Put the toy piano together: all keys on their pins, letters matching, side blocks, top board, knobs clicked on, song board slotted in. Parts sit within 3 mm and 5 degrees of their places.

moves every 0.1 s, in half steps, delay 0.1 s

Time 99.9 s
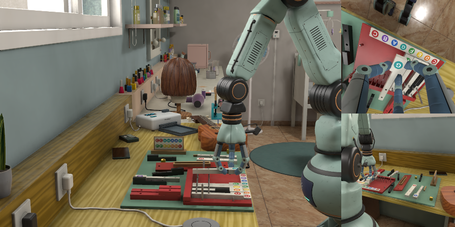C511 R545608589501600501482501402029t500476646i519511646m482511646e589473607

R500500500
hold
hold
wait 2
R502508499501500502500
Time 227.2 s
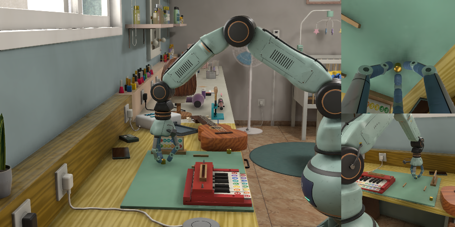C511 R492620656500600500400500510027t500478646i519511646m481511647e557503635

R500504500
hold
hold
Rt500504500i496498500m504498500
hold
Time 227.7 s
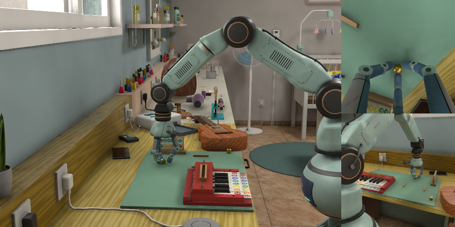C511 R492621656500600500400500510027t500478646i519511646m481511647e557504635

Rt500504500i496498500m504498500
Rt500504500i496498500m504498500
Rt500504500i496497500m504498500
Rt500504500i496497500m505497500
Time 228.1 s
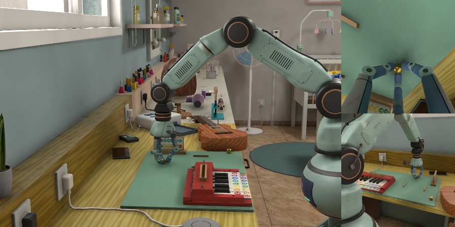C511 R492621656500600500400500510017t500484646i514508647m486508647e557504635

Rt500502499i496498498m504498498
Rt500508496i489494494m511494494
Rt500513493i483490489m517490489
Rt500515492i482490488m518489488
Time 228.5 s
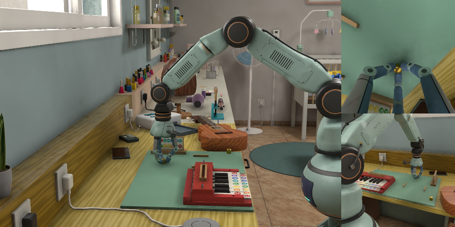C511 R492621656500600500400500510013t500485646i512507647m488507647e557504635

hold
Rt500514493
hold
hold
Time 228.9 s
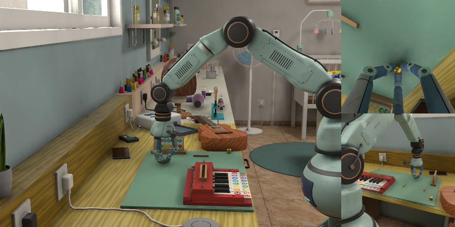C511 R492621656500600500400500510012t500485646i512507646m488507646e557504635

R507486492
R517466480
R539438457
R556418435
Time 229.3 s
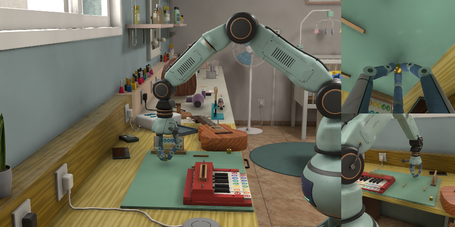C511 R495616653500600500401500510012t500485646i512507646m488507646e559500633

R569422421
R575440414
R576466413
R575490414
